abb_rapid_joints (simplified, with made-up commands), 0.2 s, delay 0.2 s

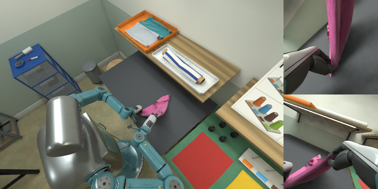R joints 72 42 -94 135 -3 -73 109, 457 -47 186, 38 43 -82, 91 0 42, 0, tips 14 51 120, 22 53 124, 4 58 126. L joints 48 27 -79 113 9 -97 93, 425 95 15, -2 -1 -100, -96 -28 2, 0, tips 15 -40 125, 22 -50 125, 4 -46 124. Torso joints 301. Base. Camera 299 -342 1073, 20 47 -86, 80 -59 -13
T_ROB_R: MoveAbsJ [72.5,42.5,-93.9,135.5,-3.1,-73.1,108.5], v10, fine, tool0;
T_ROB_R: g_MoveTo 0.0;
T_ROB_R: Set_thumb [13.5,50.8,119.7];
T_ROB_R: Set_index [22.4,53.3,124.5];
T_ROB_R: Set_middle [4.0,57.8,125.8];
T_ROB_L: MoveAbsJ [48.4,27.2,-78.8,113.5,9.3,-96.9,92.8], v10, fine, tool0;
T_ROB_L: g_MoveTo 0.0;
T_ROB_L: Set_thumb [14.6,-40.0,125.3];
T_ROB_L: Set_index [21.8,-49.7,125.5];
T_ROB_L: Set_middle [4.3,-46.2,123.5];
Set_torso [301.2];
Set_base [0.0,0.0,0.0];

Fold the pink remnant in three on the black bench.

T_ROB_R: MoveAbsJ [72.6,43.3,-93.7,135.9,-2.8,-72.8,108.4], v20, fine, tool0;
T_ROB_R: Set_thumb [18.8,70.4,108.9];
T_ROB_R: Set_index [19.4,35.4,115.5];
T_ROB_R: Set_middle [4.8,45.9,119.6];
T_ROB_L: MoveAbsJ [49.2,28.3,-78.9,116.3,8.1,-98.6,92.1], v60, fine, tool0;
T_ROB_L: Set_thumb [19.2,-77.4,105.9];
T_ROB_L: Set_index [18.1,-26.2,113.3];
T_ROB_L: Set_middle [4.8,-38.6,119.0];
Set_base [0.1,0.0,0.0];
